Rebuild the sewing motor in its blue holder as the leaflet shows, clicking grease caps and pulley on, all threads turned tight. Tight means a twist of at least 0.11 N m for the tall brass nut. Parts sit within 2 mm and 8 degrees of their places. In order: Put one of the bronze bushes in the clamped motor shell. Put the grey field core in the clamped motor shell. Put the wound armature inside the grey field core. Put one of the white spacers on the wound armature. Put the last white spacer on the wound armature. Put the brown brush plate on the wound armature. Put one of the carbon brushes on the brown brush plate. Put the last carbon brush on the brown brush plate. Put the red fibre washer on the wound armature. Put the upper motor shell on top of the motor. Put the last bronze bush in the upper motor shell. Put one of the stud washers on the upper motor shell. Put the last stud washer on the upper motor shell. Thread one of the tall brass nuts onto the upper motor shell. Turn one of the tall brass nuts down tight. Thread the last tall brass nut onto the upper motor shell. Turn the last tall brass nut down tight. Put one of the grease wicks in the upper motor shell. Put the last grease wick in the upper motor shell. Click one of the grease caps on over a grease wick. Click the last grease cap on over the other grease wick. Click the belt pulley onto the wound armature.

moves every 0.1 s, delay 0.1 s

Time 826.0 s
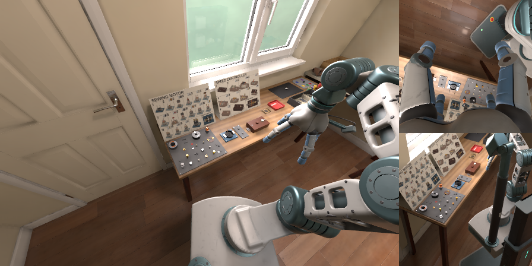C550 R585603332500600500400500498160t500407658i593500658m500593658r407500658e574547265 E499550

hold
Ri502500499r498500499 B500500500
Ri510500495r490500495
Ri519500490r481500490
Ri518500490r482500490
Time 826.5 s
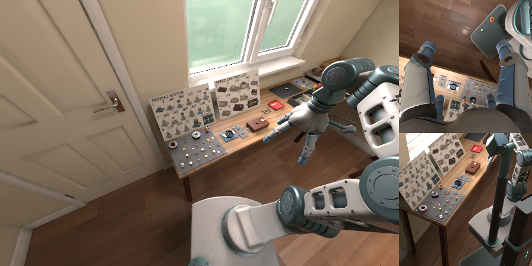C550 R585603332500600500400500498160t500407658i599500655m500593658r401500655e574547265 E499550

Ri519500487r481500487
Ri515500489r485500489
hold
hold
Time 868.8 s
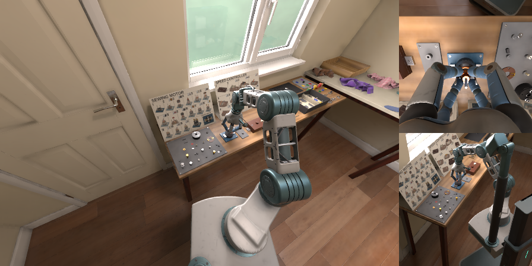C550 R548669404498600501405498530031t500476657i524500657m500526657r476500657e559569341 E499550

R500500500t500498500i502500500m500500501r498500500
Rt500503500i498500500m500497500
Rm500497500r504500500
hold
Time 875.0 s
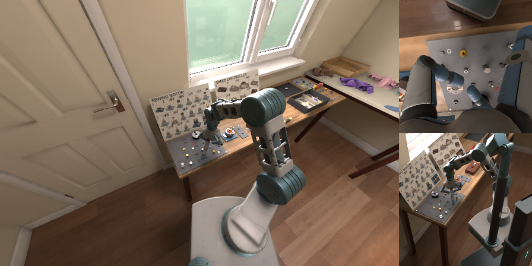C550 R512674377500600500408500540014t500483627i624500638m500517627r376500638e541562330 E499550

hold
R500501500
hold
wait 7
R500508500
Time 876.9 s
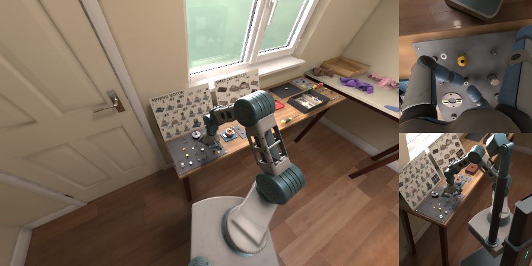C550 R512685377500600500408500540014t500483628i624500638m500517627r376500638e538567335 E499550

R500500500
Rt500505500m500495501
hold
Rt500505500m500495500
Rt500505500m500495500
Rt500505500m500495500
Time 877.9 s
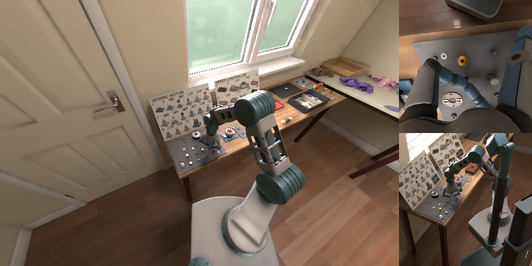C550 R512685377500600500408500540001t500491628i624500639m500510628r377500638e538567335 E499550

R500492500t500503498i493500506r507500505
R500485500t500502499i493500505m500497498r507500505
R500485500i495500504m500498498r507500505
R500488500r504500503
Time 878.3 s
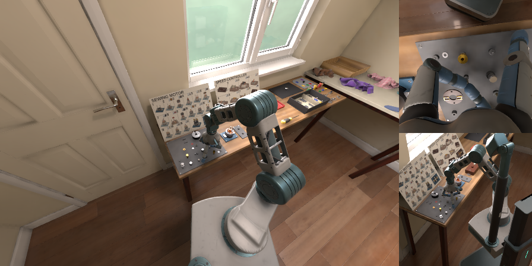C550 R512682377500600500408500540001t500490628i616500645m500510628r384500645e539565334 E499550

R500493500i497500502r503500502
Ri500500499m500497498
hold
Ri499500501
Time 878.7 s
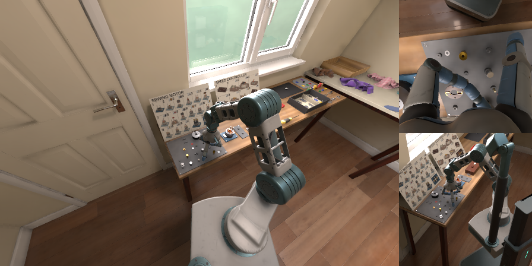C550 R512679377500600500408500540001t500491628i612500647m500510628r389500648e540564332 E499550

hold
hold
R501488501e506497493
R503475503500501500500i502500499r499500500
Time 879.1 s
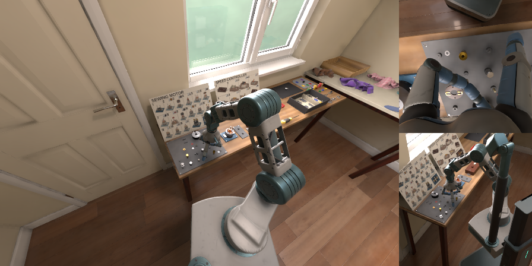C550 R512678376500600500408500540001t500491628i612500648m500510628r389500648e541563331 E499550

R514467509500506501500
R525467518500512501500i503500498
R536473526499517500500i503500498m500497497r501500501
R542481531499520500500m500496497r502500501
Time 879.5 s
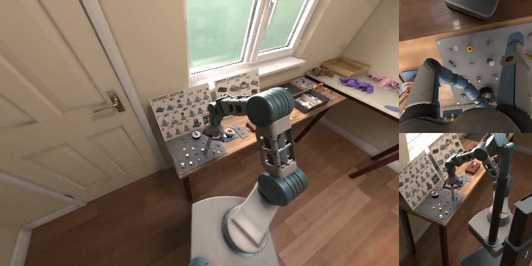C550 R518666381499600500412499548001t500491628i614500647m500510628r388500648e546560329 E499550

R545490533499522500500i499500500m500496496r503500502
R545494532499522500500i498500501m500496497r503500502
R543497531500520500500t500501499m500497497
R539499528500518500500i496500503r500500499
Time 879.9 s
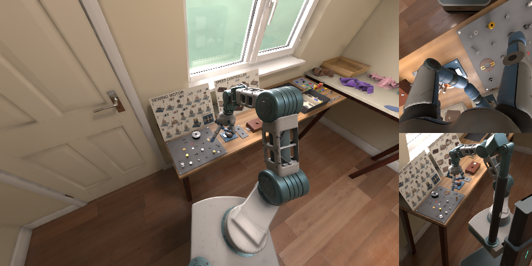C550 R538660396499600499434500575001t500491628i614500647m500510628r391500650e556562336 E499550

R533502524500516500500r499500499
R525505519501513500500r498500498
R516508512501508500500
R509509506501504500500i501500499r498500499
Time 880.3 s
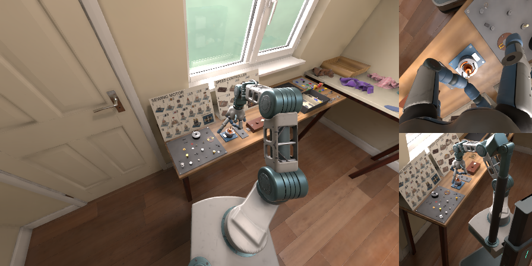C550 R551662405498600499452500587001t500490628i610500649m500510628r391500649e560567341 E499550

R503506503
hold
hold
hold
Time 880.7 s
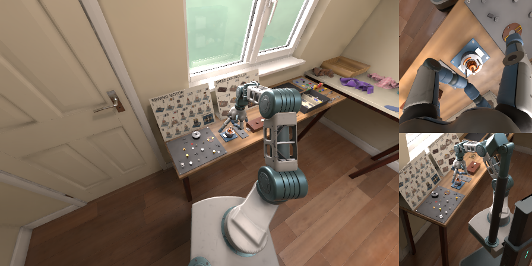C550 R553664406498600500453499588001t500490628i611500648m500510628r389500648e560567342 E499550

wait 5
R501501500
R501503500
R500505500
R500506500
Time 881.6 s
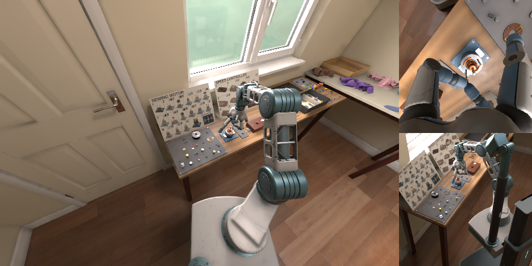C550 R553664406498600500453499588001t500490628i611500648m500510628r389500648e560567342 E499550

R500506500
R500506500
R500506500
R500506500
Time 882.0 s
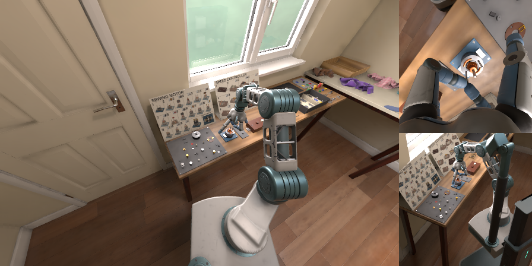C550 R553667406498600500453499588001t500490628i611500648m500510628r389500648e560568343 E499550

R500506500e502506502
R500506500
R500505500
R500505500
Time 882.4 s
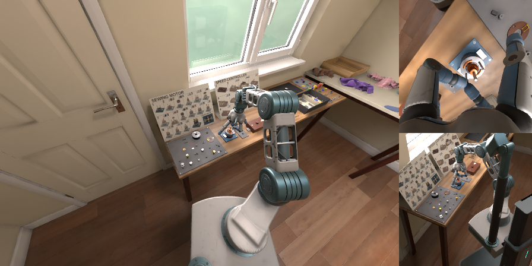C550 R553670406498600500453499588001t500490628i611500648m500510628r389500648e561570344 E499550

R500506499
R500506499
R500506499
R500507499
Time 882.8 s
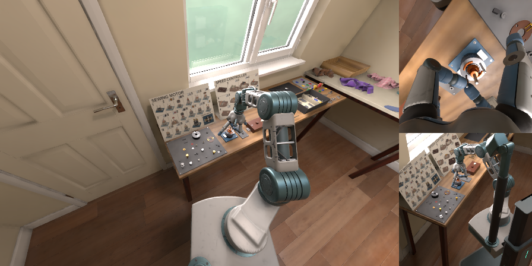C550 R553672406498600500453499588000t500490628i611500648m500510627r389500648e561571344 E499550

R500507500t500502498i499500501r501500501
R500506500i497500502r503500502
R500505500i495500503r504500503
R500505499m500496498r504500502
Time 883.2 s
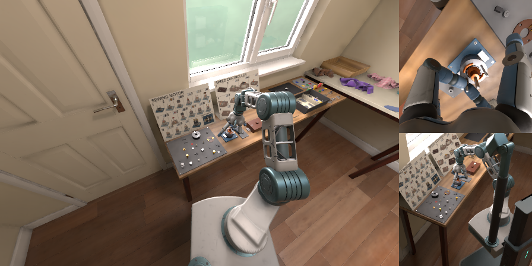C550 R553675407498600500453499588000t500490627i611500649m500510627r390500649e560572345 E499550

R500504499i495500503r504500502
R500503500t500502499i497500502m500498498r502500501
Ri499500500m500497498
Rm500497497
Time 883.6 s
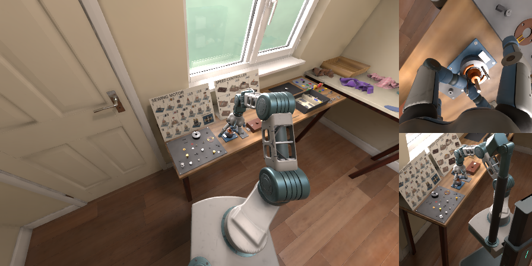C550 R553676406498600500453499588000t500491627i605500652m500510628r394500652e560573346 E499550

hold
Ri500500501m500497498
Rt500501500i500500501m500499500
Rt500499500i499500500m500501500
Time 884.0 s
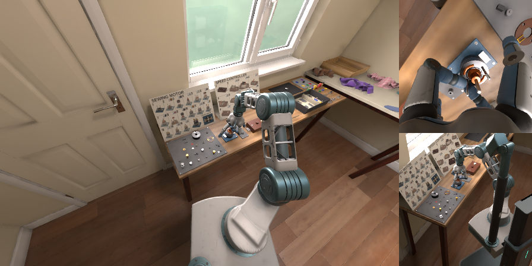C550 R553676406498600500453499588000t500491628i606500651m500510627r394500652e560573346 E499550

Rt500496500m500504500
Rt500494500m500506500
hold
Ri508500495m500502500r491500494
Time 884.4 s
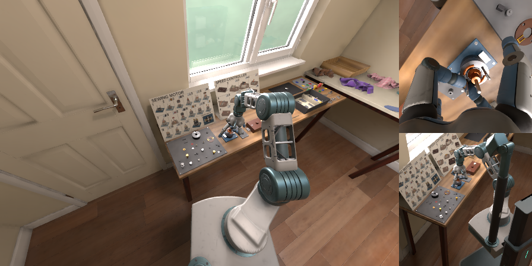C550 R553676406498600500453499588007t500487628i604500652m500513628r394500652e560573346 E499550

Ri510500494r487500491
Ri515500490r486500490
Ri512500492r490500492
Ri509500493r494500495
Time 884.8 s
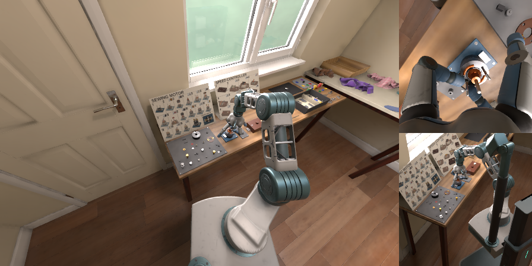C550 R553676406498600500453499588012t500485628i617500644m500515628r381500643e560573346 E499550

Ri505500496r497500497
Rr498500498
R500498500
R500488500i501500499
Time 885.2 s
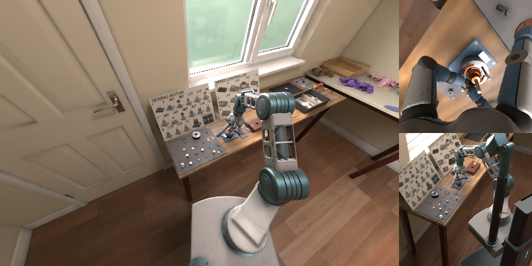C550 R553676406498600500453499588012t500485628i623500639m500515628r377500639e560573346 E499550

R499476498
R493465493
R485460487499499499500
R473467476499497499500
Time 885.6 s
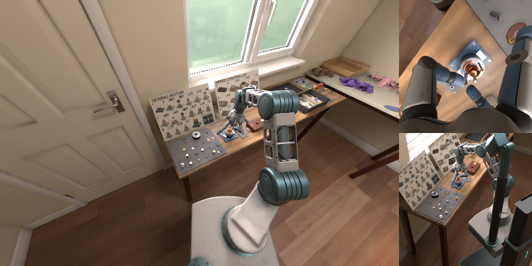C550 R551665405498600500453499588012t500485628i624500638m500515628r376500638e559566340 E499550

R463479467499496500500
R458489461500496500500
R456495460500495500500
R456499460499495500500
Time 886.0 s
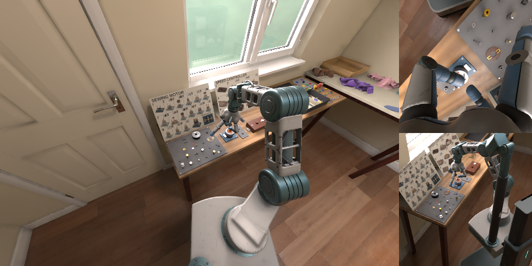C550 R538657393499600500449499586012t500485628i624500638m500515628r376500638e555559331 E499550

R456501460499495500500
R456504460499495500500
R456506460499495500500e486497485
R457509461500496500500
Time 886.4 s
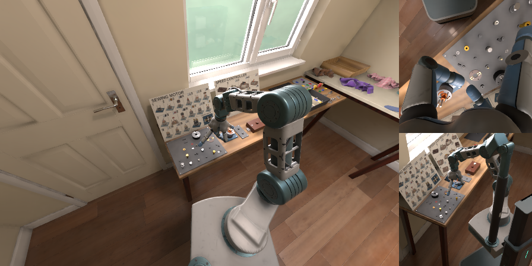C550 R517658373499600500442500582012t500485628i624500638m500515628r376500638e548554320 E499550

R459512461500496500500
R462517466500496500500
R468522472499497500500
R478525480499497500500
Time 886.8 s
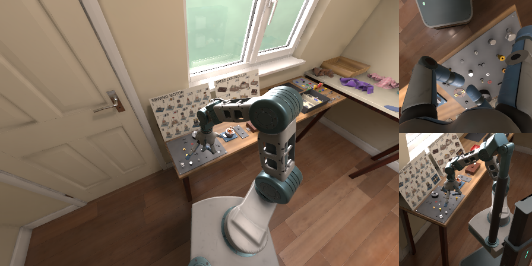C550 R502662359500600501438500579012t500485628i624500638m500515628r376500638e541554318 E499550

R486525486
R493521493
R497515497
hold
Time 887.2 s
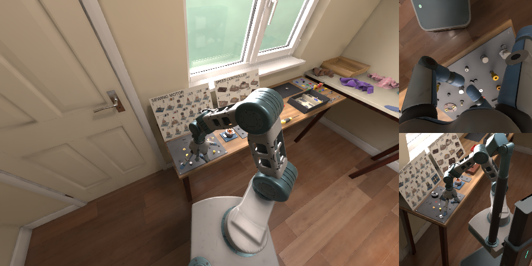C550 R495673352501600500436501577012t500485628i624500638m500515628r376500638e533557320 E499550

R500502500
hold
hold
hold
hold
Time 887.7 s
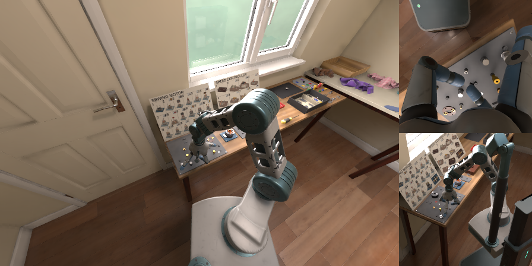C550 R494675352500600500436500577012t500485628i624500638m500515628r376500638e532557321 E499550

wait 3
R500508500t500499500m500501500
R500516500
R500520500
R500520500
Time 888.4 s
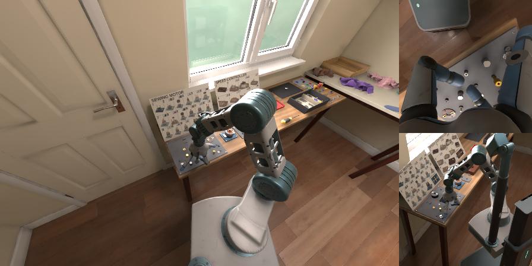C550 R494678352500600500436500577013t500484628i624500638m500516628r376500638e531559322 E499550

R500516500
R500510500
R500505500
hold
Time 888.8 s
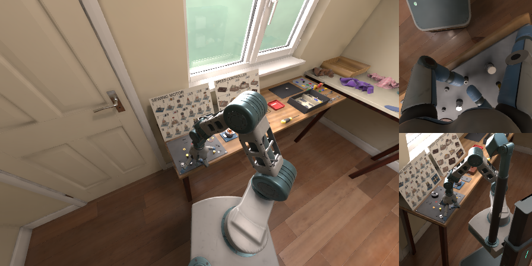C550 R494685352500600500436500577013t500484628i624500638m500516628r376500638e527562325 E499550

hold
hold
Rt500505500m500495500
hold
Rt500505500m500495500
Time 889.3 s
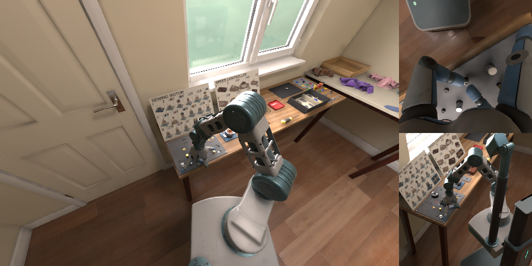C550 R494685352500600500436500577009t500486628i624500638m500514628r376500638e527562325 E499550

Rt500505500m500495500
Rt500505500m500495500
Rt500501499m500499499
Rt500501497i499500501m500498497r502500502
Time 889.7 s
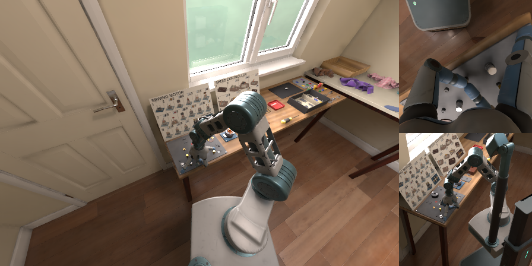C550 R494685352500600500436500577000t500491629i624500638m500510629r376500638e527562325 E499550

Ri495500504m500497496r507500506
R500496500t500502498i493500506m500496497
R500488500t500503498i493500506r507500505
R500484500i493500505r507500505
